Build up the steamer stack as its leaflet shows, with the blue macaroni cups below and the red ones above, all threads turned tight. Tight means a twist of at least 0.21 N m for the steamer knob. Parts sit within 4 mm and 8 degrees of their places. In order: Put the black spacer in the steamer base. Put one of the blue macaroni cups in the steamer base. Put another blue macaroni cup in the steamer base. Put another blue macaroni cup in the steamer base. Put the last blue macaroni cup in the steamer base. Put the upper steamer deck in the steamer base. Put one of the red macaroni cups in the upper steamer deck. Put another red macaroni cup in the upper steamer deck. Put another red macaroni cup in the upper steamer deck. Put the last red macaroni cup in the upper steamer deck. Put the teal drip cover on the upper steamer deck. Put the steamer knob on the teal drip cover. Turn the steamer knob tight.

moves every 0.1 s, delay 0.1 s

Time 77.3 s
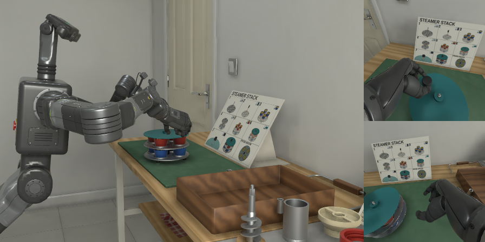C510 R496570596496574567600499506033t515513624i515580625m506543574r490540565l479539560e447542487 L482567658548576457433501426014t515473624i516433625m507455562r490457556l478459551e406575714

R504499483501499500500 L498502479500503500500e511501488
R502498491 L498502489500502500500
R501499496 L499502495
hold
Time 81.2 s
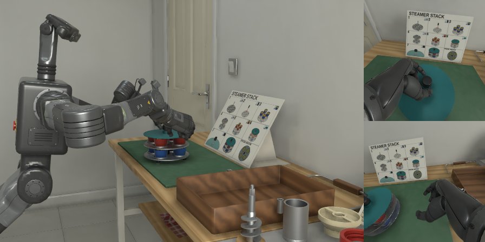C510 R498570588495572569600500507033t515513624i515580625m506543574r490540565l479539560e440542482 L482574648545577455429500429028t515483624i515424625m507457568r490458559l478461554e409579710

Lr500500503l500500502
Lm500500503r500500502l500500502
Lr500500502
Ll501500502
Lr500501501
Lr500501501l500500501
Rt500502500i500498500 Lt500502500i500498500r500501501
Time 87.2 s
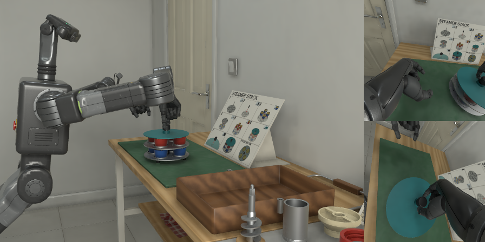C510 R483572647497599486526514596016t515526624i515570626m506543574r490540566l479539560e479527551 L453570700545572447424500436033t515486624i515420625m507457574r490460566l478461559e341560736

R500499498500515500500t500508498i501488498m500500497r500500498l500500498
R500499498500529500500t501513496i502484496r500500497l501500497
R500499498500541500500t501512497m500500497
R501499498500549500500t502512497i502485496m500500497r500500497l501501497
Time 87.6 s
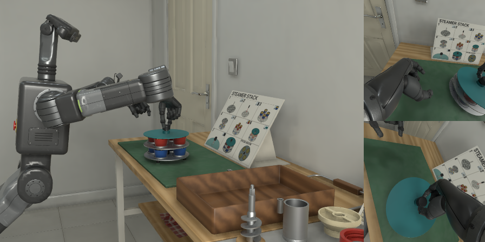C510 R483573646493599488553514583013t515527624i516568625m506543572r491540563l479539558e479524552 L453570700545572447424500436033t515486624i515420625m507457574r490460566l478461559e341560736

R501499498500554500500m500500497r500500497e493480526
R500499497500556500500t502513497m500500497l500500498
R500499497500558499500m500500497r499500497l500500498e490485539
R500500498499559500500
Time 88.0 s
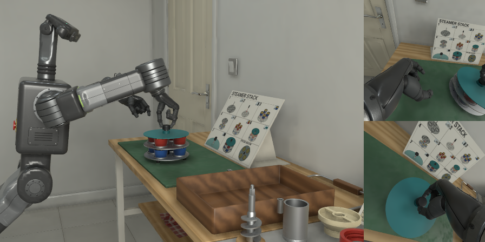C510 R483573646486599497597514518014t515527624i516568625m506543568r491540560l479540555e476517562 L453570700545572447424500436033t515486624i515420625m507457574r490460566l478461559e341560736

R500499497500558500500i501487497m500500497r500501497l500501498e489494538
R500499497500558500500e487494537
R499500497499558500500e482487535
R499500497499557500500m500501498r499501499l500501498e479484533
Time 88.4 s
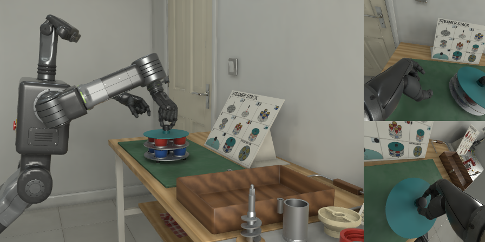C510 R483573646488599509576514436014t515526624i516567625m506543564r490541557l479541553e472513578 L453570700545572447424500436033t515486624i515420625m507457574r490460566l478461559e342560736

R499499498500550499500
R499499498500540500500t502512497i501490497r500501499
R500500498500527501500t501505499i500495499m500500501l500500501e501513509
R500499498500515500500t501500500i500501500m500499501r500499501
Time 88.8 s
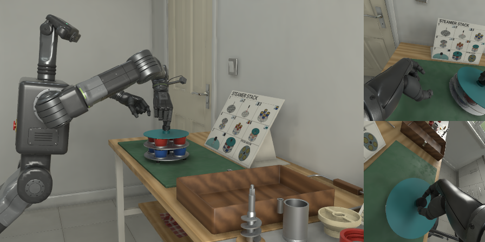C510 R483573646497599513518514403015t514525624i515567625m506544563r490542556l478542551e466511588 L453570700545572447424500436033t515486624i515420625m507457574r490460566l478461559e342560736

Rt501499500r500499501e502507501
R499499499501501500500t501499500i500502500
Rt501499500i500502500l501499500
Rt501497500i500504500
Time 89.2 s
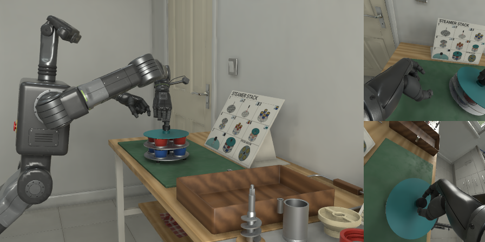C510 R483573646498599514510514401018t514523624i515568625m506544564r490541557l478541552e467514589 L453570700545572447424500436033t515486624i515420625m507457574r490460566l478461559e342561736

Rt501497500
Rm500500502r500500502l500500502
R499499499500499500500i500502500m500500506r500498503l500500503
R500499499500488500500m500500506r500499505l500499503e495489500
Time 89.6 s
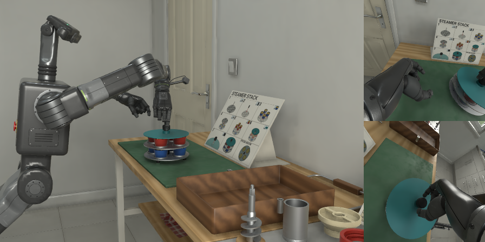C510 R483573646498599514510514401023t515520624i515572625m506543565r490541558l478540553e467514589 L453570700545572447424500436033t515486624i515420625m507457574r490460566l478461559e342561736

R500499499500473500500m500500506l501498503e491477496
R500499499500458500500m500500505l501499503e494477489
R501500499500447500500r500500502l501499502
R501499499500442500500r500500502l500500502
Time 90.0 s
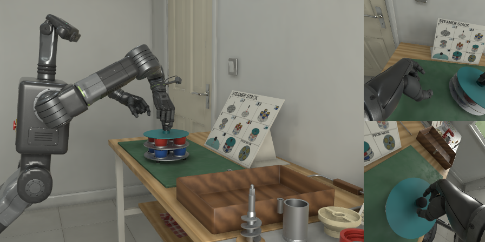C510 R483573646492599511555514417024t515520624i515574625m506543573r490540563l479539557e465507587 L452570700545572447424500436033t515486624i515420625m507457574r490460566l478461559e342560736

R501499500501442500500r500500502
R500499500501441500500r500500502l500500501
R499499500500441500500l500500501e512504461
R498499500500441500500
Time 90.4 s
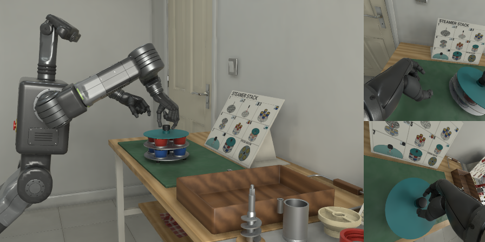C510 R483573646486599501599514491024t515520624i515574625m506543574r490540565l479539559e470506572 L453570700545572447424500436033t515486624i515420625m507457574r490460566l478461559e342560736

R498499501500441500500
R498499500501443500500e511519467
R499499499501447501500
R499500499501449501500
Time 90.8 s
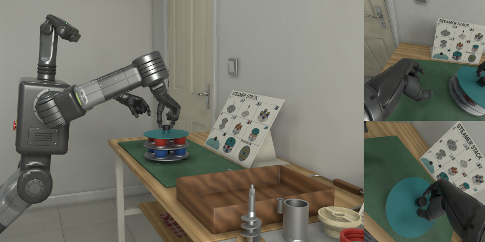C510 R483573646491599489571514569024t515520624i515574625m506543574r490540566l478539559e475512557 L453570700545572447424500436033t515486624i515420625m507457574r490460566l478461559e342560736

R499500499501450500500
R498499499500450500500
R498499499500451500500
R498500498500451501500
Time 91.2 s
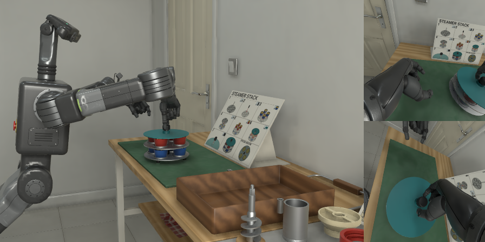C510 R483573646500599485504515599024t515520624i515574625m506543574r490540566l478539559e479523551 L453570700545572447424500435033t515486624i515420625m507457574r490460566l478461559e342560736

R499500497500448501500
R499499498500445500500e501517530
R498499498501443500500
R498499497500441500500e495505542
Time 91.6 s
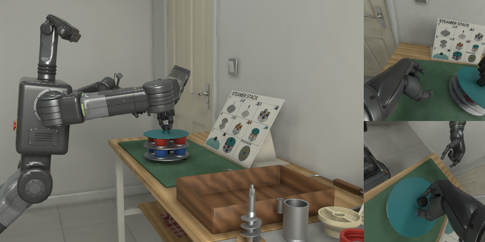C510 R483573646510599490432514572024t515520624i515574625m506543574r490540566l478539559e480533560 L453570700545572447424500435033t515486624i515420625m507457574r490460566l478461559e341560736

R499499497500440499500
R500499497500441499500e488492542
R500500497499441500500e484481540
R501498497499441499500e482473537 L499499498
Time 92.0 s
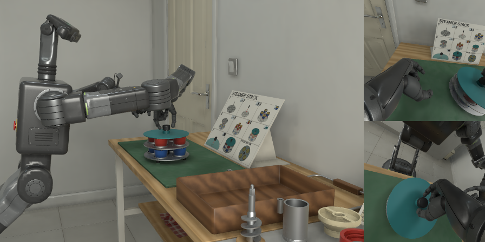C510 R482573646513599502401514492024t515520624i515574625m506543574r490540566l478539559e477534577 L453570700545572447424500435033t515486624i515420625m507457574r490460566l478461559e341560736

R501498497500441499500e482471531
R502498497500441499500t500501500e483473522
R502499497500447499500t500505500i500495500e487478515
R500499497499456499500
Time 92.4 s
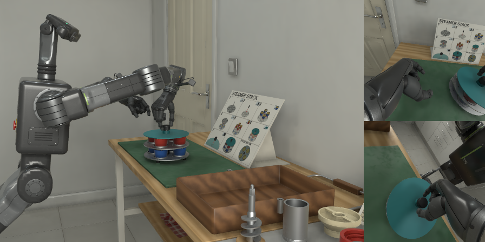C510 R483573646507599512443514419023t515520624i515573625m506543574r490540566l478539559e470522589 L453570700545572447424500436033t515486624i515420625m507457574r490460566l478461559e341560736

R499499498500472499500t500505500i500495500
R499499499500488499500t500501500i500498500
Rt499505499i500497499
Rt500510498i501492498m500500497r500501498l501501498
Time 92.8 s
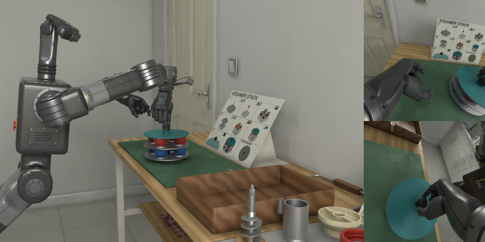C510 R483573646504599514474514405018t516522625i515568625m506543574r490540566l478539559e468519590 L453570700545572447424500436033t515486624i515420625m507457574r490460566l478461559e342560736

Rt500515496i501488496r500500497
R500499498500509501500i501489497m500500497r500500497l501500497e499501503
R499499499500523501500t500515496i501488497m500500497r500500497l500500498
R498499499500539500500m500500497r500500497l500500498
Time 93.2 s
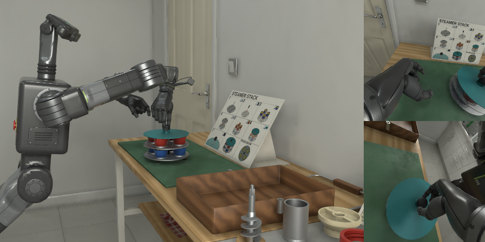C510 R483573646504599513464514408015t515524624i515566624m506543570r490540563l479539557e468519590 L453570700545572447424500436033t515486624i515420625m507457574r490460566l478461559e341560736

R498499499500551499500t502514497m500500497r500500497l500500498
R498499499500556500500m500500497r500500497l500501498e508503484
R498499500501558500500
R499499500501559500500i502488497m500500497r500501498l500501498
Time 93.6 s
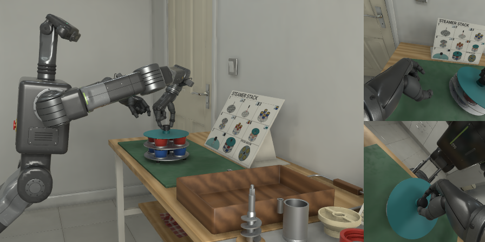C510 R483573646513599506410514458015t515525624i515566625m506543566r491540559l479540554e471522587 L453570700545572447424500436033t515486624i515420625m507457574r490460566l478461559e341560736

R499499500501560500500
R500499500500559500500e509492459
R500499501501559500500m500501499r499501499l500501498
R501499500501559499500e500480459
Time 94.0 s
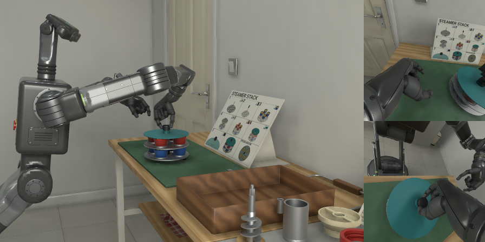C510 R482573646512599493411514543015t515525624i515567625m506543564r491541558l479541552e476520572 L453570700545572447424500436033t515486624i515420625m507457574r490460566l478461559e341560736

R501499500501559499500
R502499500501557499500m500501499r500501499e488466475
R502499499501555500500e479455487
R502499499500554500500
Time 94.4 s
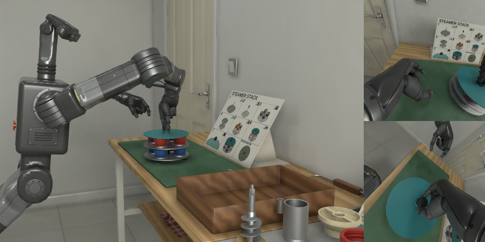C510 R482573647504599486476514596015t515526624i515567625m506545563r490542556l478542551e474509557 L453570700545572447424500436033t515486624i515420625m507457574r490460566l478461559e341560736

R501499499500553499500
R501499498500551499500e452446530
R501499498500550500500
R502499497500549500500
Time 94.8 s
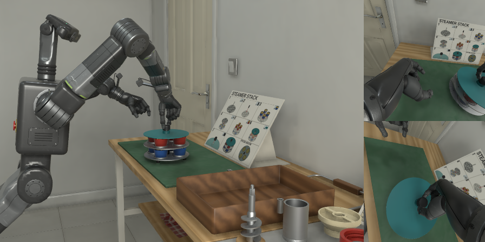C510 R483573647493599488550514585015t515525624i515567625m506545563r490542556l478542551e458487563 L453570700545572447424500436033t515486624i515420625m507457574r490460566l478461559e341560736

R502499497500549499500e456479542
R501499496500549499500e475493531
R501500496500553500500e492504524
R501500496500556500500e507513520
